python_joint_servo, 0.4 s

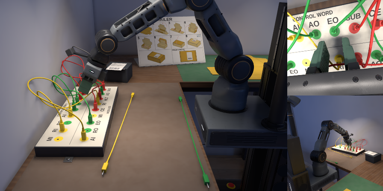R joints -13 28 93 -9 32 18, 619 115 101, 46 2 -89, 4 -100 0, 28. Torso joints 437. Base. Camera 373 971 442, 4 -92 -40, -100 -4 0
arm.servo_j([-0.231, 0.490, 1.624, -0.159, 0.563, 0.307])
arm.gripper.move(0.028)
torso.move(0.437)
base.move(0.000, 0.000, 0.000)

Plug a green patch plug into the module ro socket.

arm.servo_j([-0.324, 0.360, 1.536, -0.151, 0.980, 0.537])
